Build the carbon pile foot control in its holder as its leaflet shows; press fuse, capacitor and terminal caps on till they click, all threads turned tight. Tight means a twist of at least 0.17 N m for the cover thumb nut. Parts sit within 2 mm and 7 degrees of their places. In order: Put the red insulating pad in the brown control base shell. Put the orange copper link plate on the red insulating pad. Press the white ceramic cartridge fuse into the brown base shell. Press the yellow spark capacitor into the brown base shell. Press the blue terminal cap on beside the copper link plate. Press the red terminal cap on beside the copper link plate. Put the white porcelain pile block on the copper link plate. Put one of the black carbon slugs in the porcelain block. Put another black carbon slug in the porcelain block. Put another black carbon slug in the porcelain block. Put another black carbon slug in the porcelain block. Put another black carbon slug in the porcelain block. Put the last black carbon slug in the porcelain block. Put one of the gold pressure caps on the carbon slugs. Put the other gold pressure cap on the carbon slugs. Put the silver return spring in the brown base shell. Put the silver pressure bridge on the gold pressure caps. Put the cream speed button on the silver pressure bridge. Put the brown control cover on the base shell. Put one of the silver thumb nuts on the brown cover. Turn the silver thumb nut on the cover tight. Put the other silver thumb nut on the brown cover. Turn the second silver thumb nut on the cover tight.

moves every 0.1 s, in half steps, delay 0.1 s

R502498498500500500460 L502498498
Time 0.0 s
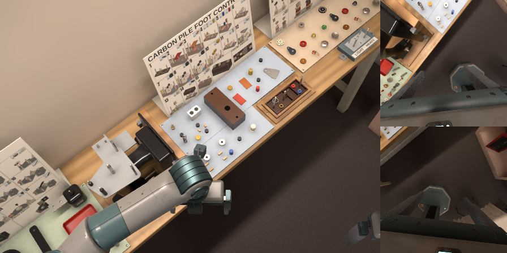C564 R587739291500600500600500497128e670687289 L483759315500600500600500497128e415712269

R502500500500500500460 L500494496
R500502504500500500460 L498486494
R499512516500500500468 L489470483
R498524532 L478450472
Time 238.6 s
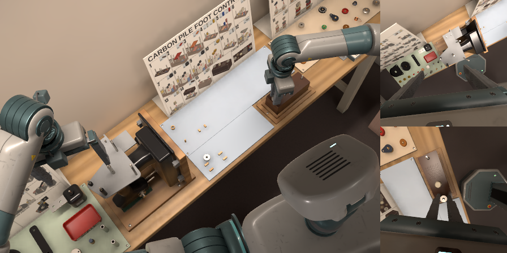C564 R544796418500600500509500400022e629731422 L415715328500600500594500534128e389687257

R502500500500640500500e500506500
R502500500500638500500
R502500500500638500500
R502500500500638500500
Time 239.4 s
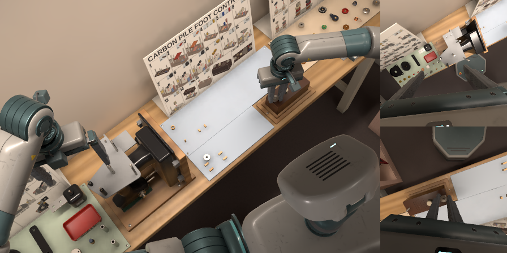C564 R544796418500600500400500499022e629735421 L415715328500600500594500534128e389687257

R502500498500640500500
R502500498500638500500
R502500498500634500500
R502500498500616500500
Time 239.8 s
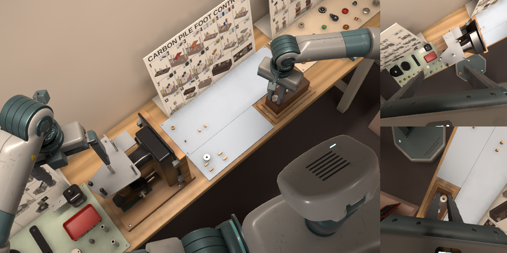C564 R544796418500600500428500569022e629736421 L415715328500600500594500534128e389687257

R502500500500592500500
R504500500500560500500
hold
hold
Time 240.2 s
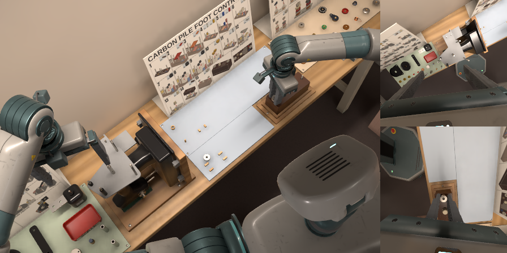C564 R544796418500600500461500592022e628738421 L415715328500600500594500534128e389687257

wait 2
R502500498
hold
R502500498500488500510
R502500498500468500508
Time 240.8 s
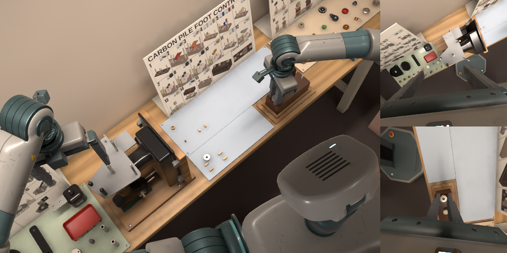C564 R544796418500600500462500592022e628738421 L415715328500600500594500534128e389687257

R502500498500438500500
R502500498500406500500
R502500498500382500500e500486502
R502500498500368500500
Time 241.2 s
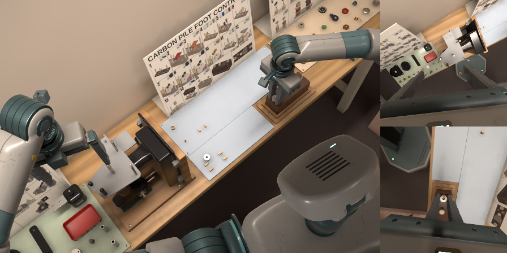C564 R544797417500600500426500567030e628737421 L415715328500600500594500534128e389687257

R502498500500364502500
R502498500500362502500
R504498500500362500500
R502498500500362500500
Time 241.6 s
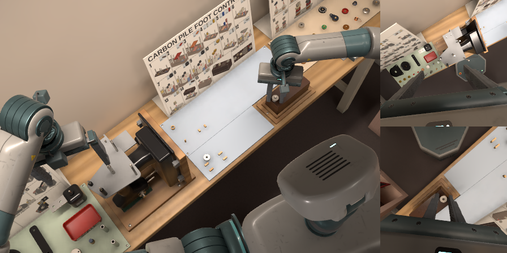C564 R544796418500600500400500506030e629735421 L415715328500600500594500534128e389687257

R502498500500362500500e500486502
R502498500500362502500
R502498500500362502500
R502498498500362500500
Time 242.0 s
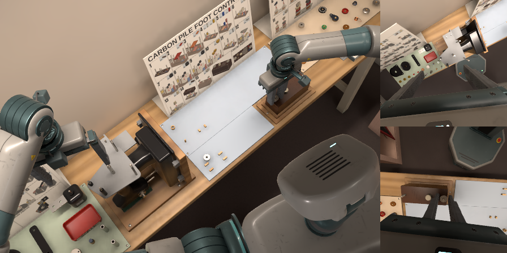C564 R544796418500600500431500428030e629733422 L415715328500600500594500534128e389687257

R502498498500362500500
R502498498500362500500
R502498500500362500500e502486502
R502498500500362500500
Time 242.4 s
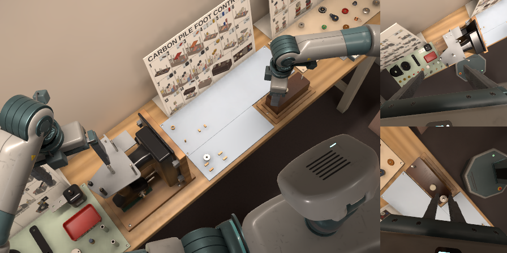C564 R544796418500600500501500400030e629732422 L415715328500600500594500534128e389687257

R502498500500362500500
R502498498500362500500
R502500498498362500500
R504500498498362500500
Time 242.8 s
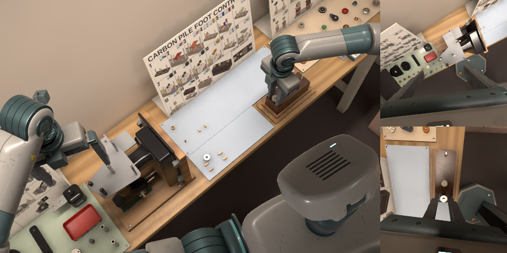C564 R544796418500600500571500429030e629730422 L415715328500600500594500534128e389687257

R504498500500362500500
R502498500500360502500e498490500
R502498500500360502500
R502498498500362500500
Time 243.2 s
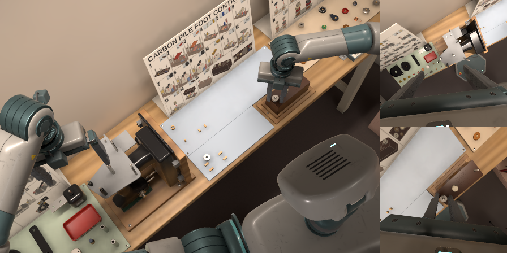C564 R544796418500600500600500499030e629729422 L415715328500600500594500534128e389687257

R502498498500362500500
R502498498500362500500
R502498500500362500500
R502498500500362500500e500488502
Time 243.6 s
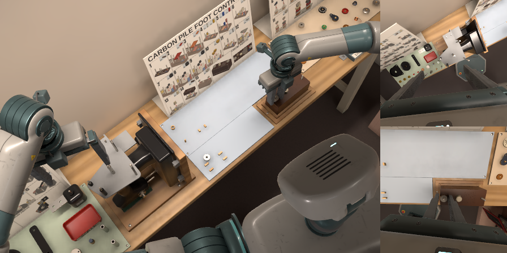C564 R544796418500600500572500569030e629728422 L415715328500600500594500534128e389687257

R502498500500374500500
R502498500500394500500
R502498500500424500500
R502498498500456502500
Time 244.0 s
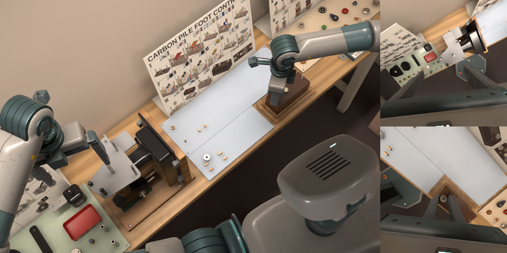C564 R544796418500600500518500598030e629727422 L415715328500600500594500534128e389687257

hold
hold
hold
R502500500
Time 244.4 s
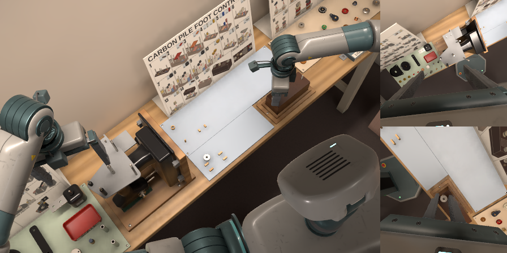C564 R544796418500600500509500600030e629727422 L415715328500600500594500534128e389687257

R502500500500504500470
R502500500500522500500
R502498498500548500500
R502498498500586500500
R502498498500616500500
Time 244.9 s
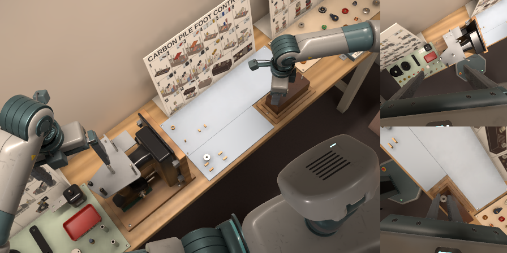C564 R544796418500600500525500597022e629727422 L415715328500600500594500534128e389687257

R502498498500636500500e496502500
R502498498500644498500
R502498500500646498500
R502498500500648500500
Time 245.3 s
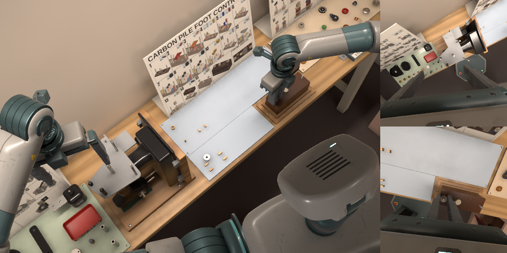C564 R544796418500600500584500555022e629728422 L415715328500600500594500534128e389687257

R502498500500648500500
R502498498500648500500
R502498498500648500500e498506500
R502498498500648500500
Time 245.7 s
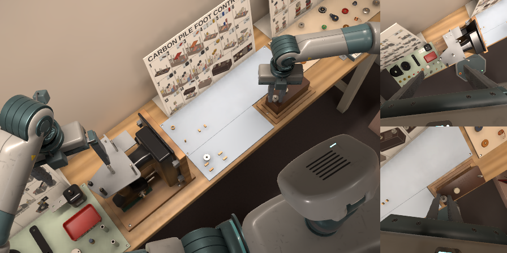C564 R544796418500600500597500475022e629730422 L415715328500600500594500534128e389687257

R502498498500648500500
R502498498500648500500
R502498498500648500500
R502498498500648500500e500506500
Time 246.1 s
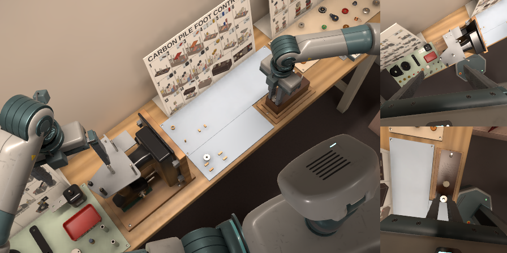C564 R544796418500600500548500412022e629731422 L415715328500600500594500534128e389687257

R502498500500648500500
R502498500500648500500
R502498500500648500500
R502498498500650500500
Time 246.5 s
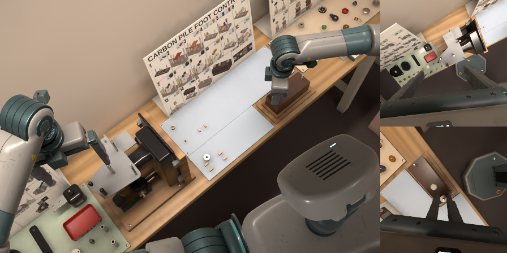C564 R544796418500600500478500403022e629732422 L415715328500600500594500534128e389687257

R502498498500650500500
R502500498500650500500e498512498
R502500500500650500500
R502500500500648500500
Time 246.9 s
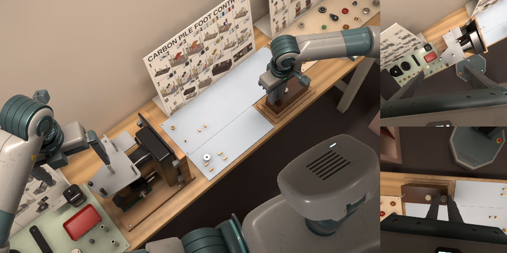C564 R544796418500600500408500460021e629734421 L415715328500600500594500534128e389687257

R502500500500650500500e502508500
R502500498500652500500
R502500498500650500500
R502500498500646500500
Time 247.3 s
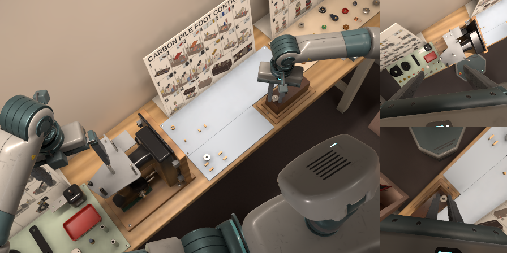C564 R544796418500600500409500541022e629736421 L415715328500600500594500534128e389687257

R502500498500626500500
R504498500500600500500
R504498500500564500500
R504498500500534500500
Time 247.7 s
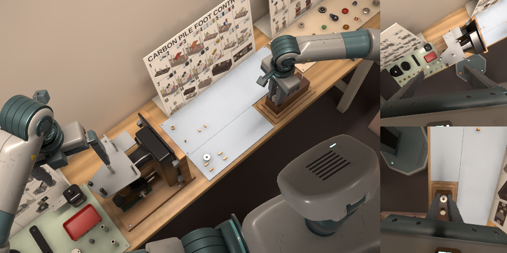C564 R544797418500600500454500589022e629738421 L415715328500600500594500534128e389687257

hold
R502498498
hold
hold
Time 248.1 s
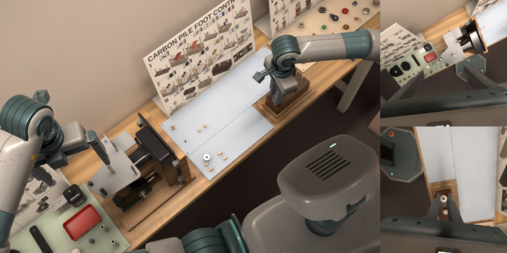C564 R544797418500600500463500593021e629738421 L415715328500600500594500534128e389687257

hold
R502498498500500500515
hold
hold
hold
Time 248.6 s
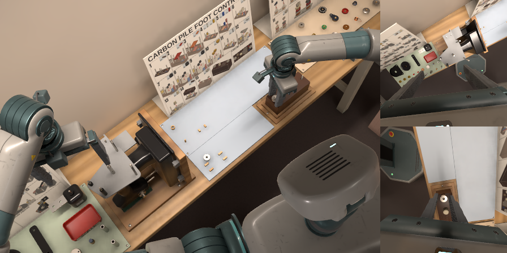C564 R544796418500600500463500593036e629738421 L415715328500600500594500534128e389687257

R502496500
R502488500
R500472496500498500500
R495454492500496500500
R481450481500488500500
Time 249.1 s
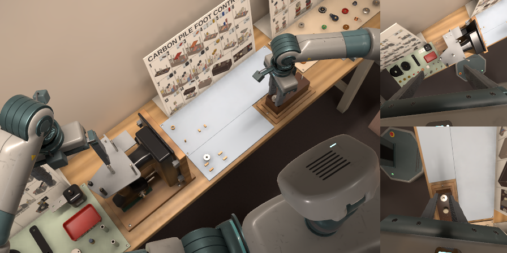C564 R544794417500600500462500593036e628737421 L415715328500600500594500534128e389687257

R462458469500476500500
R442474452500466500500
R425488439500458500500e415490516
R417498430500454500500
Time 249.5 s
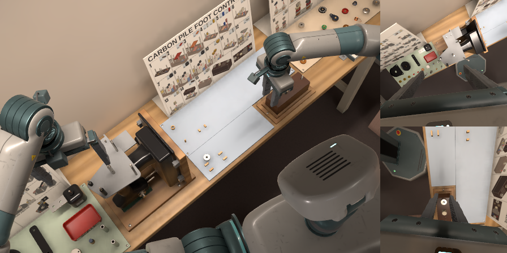C564 R536788411500600500448500585036e618734424 L415715328500600500594500534128e389687257

R412506426500452500500
R410516424500452500500
R410526424500452502500
R410532424500452502500
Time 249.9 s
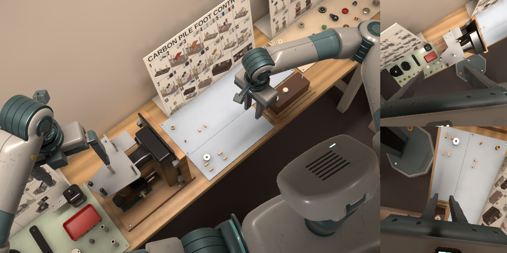C564 R521790399501600500427500568036e600735425 L415715328500600500594500534128e389687257

R410536426500452502500
R410538426500452500500
R408538427500452502500
R408538425500452502500
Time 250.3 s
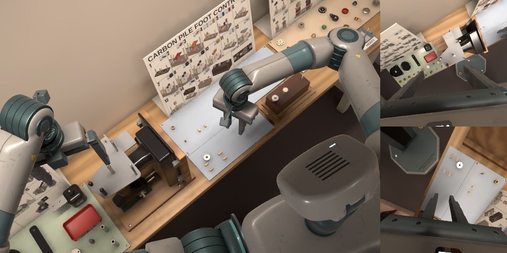C564 R506796388501600500411501546036e582739422 L415715328500600500594500534128e389687257

R410538424498452502500
R414536428500454502500
R423534436500458502500
R438528448500464502500
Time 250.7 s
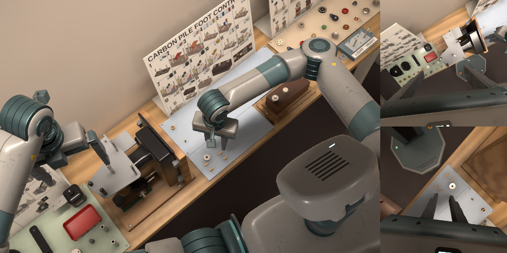C564 R491803376501600500402501521036e565742417 L415715328500600500594500534128e389687257

R459520465500474502500
R478510480
R491504491
hold
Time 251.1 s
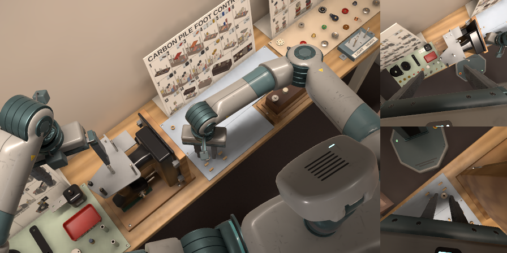C564 R486805372500600500401500510036e559744414 L415715328500600500594500534128e389686257

hold
hold
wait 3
R502502498
R502508498
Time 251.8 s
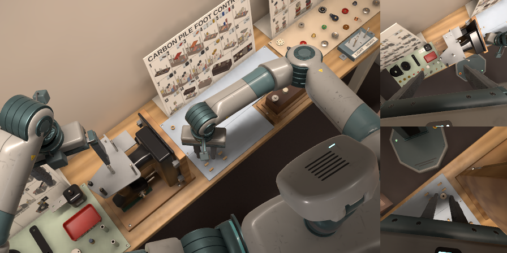C564 R486806372500600500401500510036e559744414 L415715328500600500594500534128e389686257

R504520498
R504530500
R504528500
R502522500
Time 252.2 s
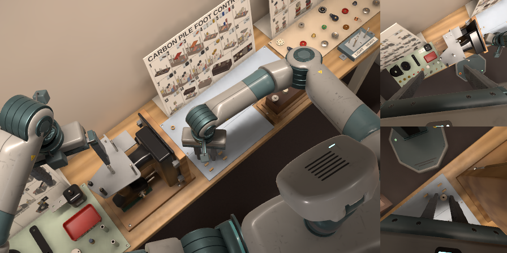C564 R486810372500600500401500510036e560746414 L415715328500600500594500534128e389686257

hold
hold
hold
hold
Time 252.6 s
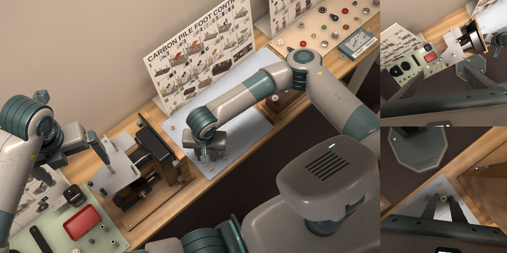C564 R486811372500600500401500510036e560747414 L415715328500600500594500534128e389686257

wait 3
R502498498500498500464
hold
hold
R502498500500500500500
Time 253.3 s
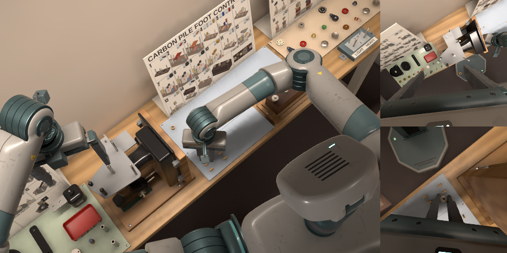C564 R486811372500600500400500510022e560747414 L415715328500600500594500534128e389686257

R504494502500498500500
R508486503500492500500
R519466513500478500500
R536442525500456500500
R553420542500434500500
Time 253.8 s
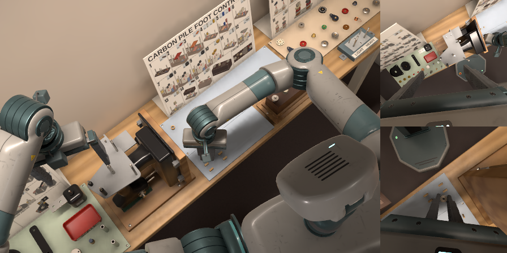C564 R487809373500600500400500502022e562744415 L415715328500600500594500534128e389686257

R570406555500416500500
R583402564500406500500
R587402568500402500500
R589414570500400498500
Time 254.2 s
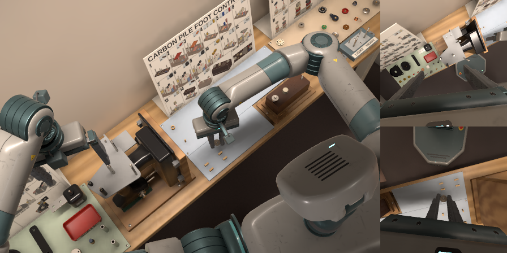C564 R496796381499600500407500464022e571735420 L415715328500600500594500534128e389686257

R589434570500398498500
R589458570500398498500
R589478570500398500500
R589490570500398500500
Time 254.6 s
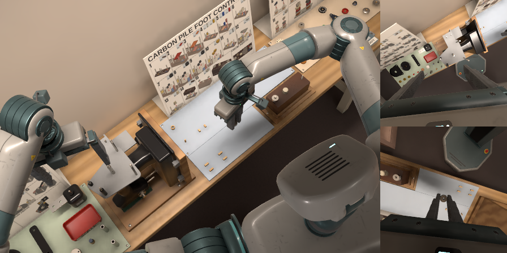C564 R512784393500600500446500416022e593726425 L415715328500600500594500534128e389687257

R591496569500398500500
R591498569500398500500e608496498
R589498570500398500500e606496494
R589500570500398500500e602492490
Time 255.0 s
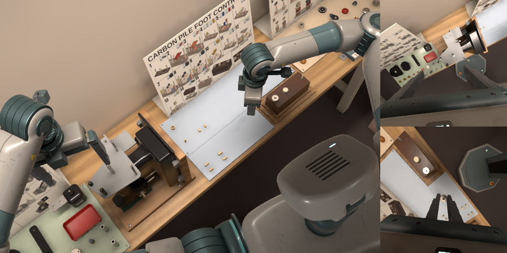C564 R526784405499600499501499400022e611726425 L415715328500600500594500534128e389687257

R589500570502398500500
R589498570502398500500
R589498570502398500500
R589498570500398500500
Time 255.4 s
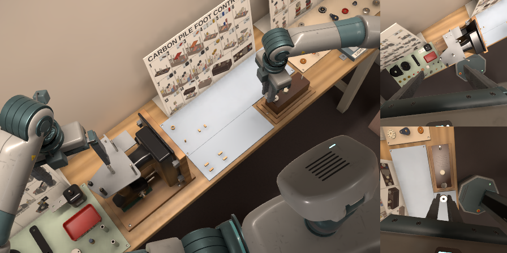C564 R539784415499600500548500412022e623725424 L415715328500600500594500534128e389687257

R589500570500396498500
R589498570500396498500
R589498570502398500500
R585498566502402500500e570494473
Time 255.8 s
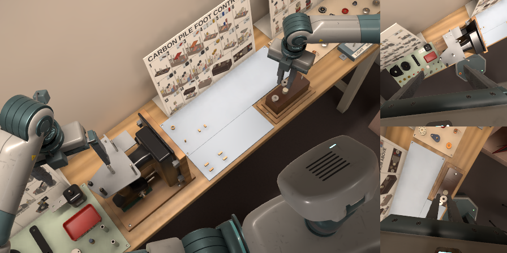C564 R555784428500600499591500459022e640726419 L415715328500600500594500534128e389687257

R579498560502408500500e558490476
R562498548500424500500
R542500531500446500500
R523498516500468500500
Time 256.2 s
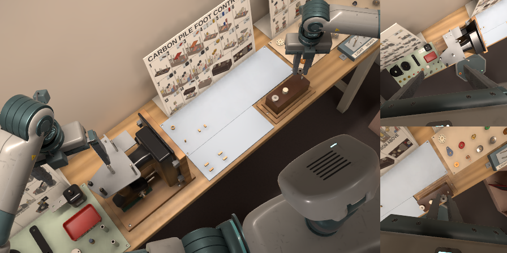C564 R565784436500600499600500503022e648724416 L415715328500600500594500534128e389687257

R511498507
hold
R502498500502498500500
hold
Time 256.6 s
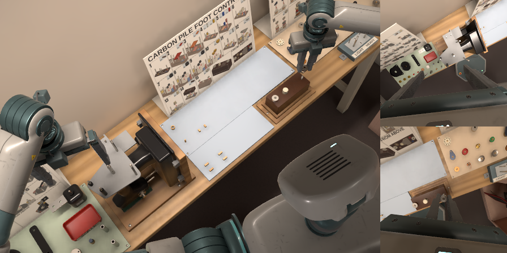C564 R568784439500600499599500516022e649724415 L415715328500600500594500534128e389687257

hold
hold
hold
R502502496
R504506496
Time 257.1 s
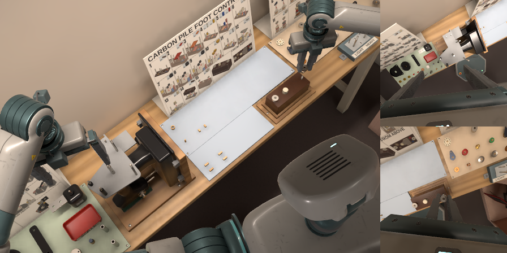C564 R568784439500600500599500517022e649724415 L415715328500600500594500534128e389687257

R504518494
R504528494
R504536494
R502538496
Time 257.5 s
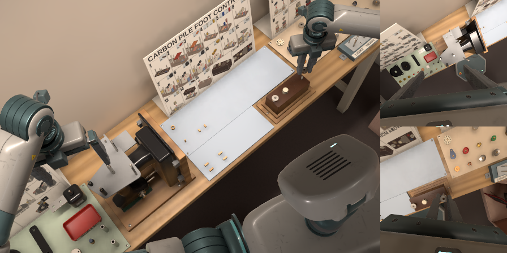C564 R569788438500600500599500517022e650726414 L415715328500600500594500534128e389687257

R502530496
R502520498
hold
hold
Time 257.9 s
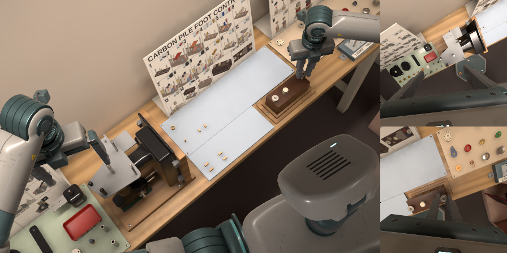C564 R569792438500600500599500517022e650728414 L415715328500600500594500534128e389687257

hold
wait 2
R502502500
R502504500
R502510498
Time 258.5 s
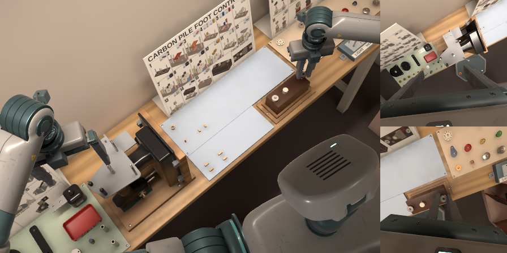C564 R569793438500600500599500517022e650729414 L415715328500600500594500534128e389687257

R502514498
R502516498
R500512500500504500500
R500506500500524500500
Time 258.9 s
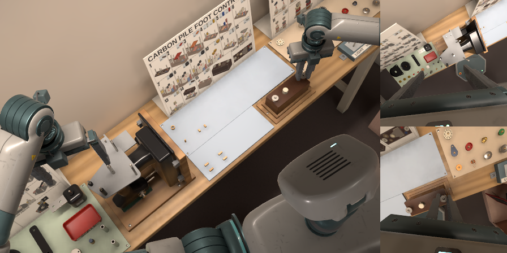C564 R569795438500600500599500517022e650730414 L415715328500600500594500534128e389687257

R502502498500548500500
R502500498500584500500
R502500498500612500500
R502500498500630500500e500502500
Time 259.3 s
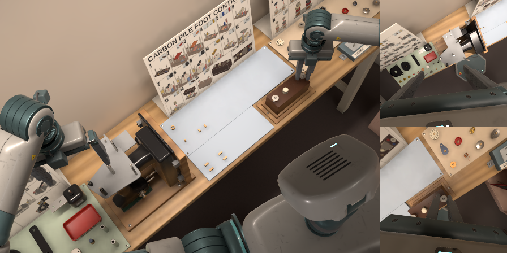C564 R569795438500600500599500486022e650730414 L415715328500600500594500534128e389687257

R502500498500638500500
R502500498500642500500
R502500498500644500500
R502500498500644500500
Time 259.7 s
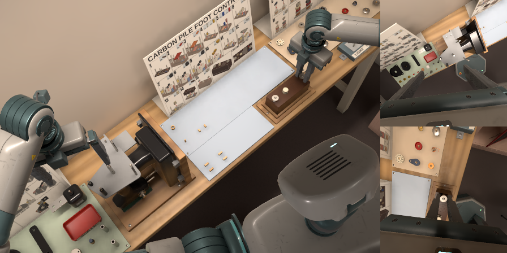C564 R569795438500600500562500421022e650731414 L415715328500600500594500534128e389687257

R502500498500644500500
R500500498500644500500
R500500498500644500500e494502502
R500500500500644500500
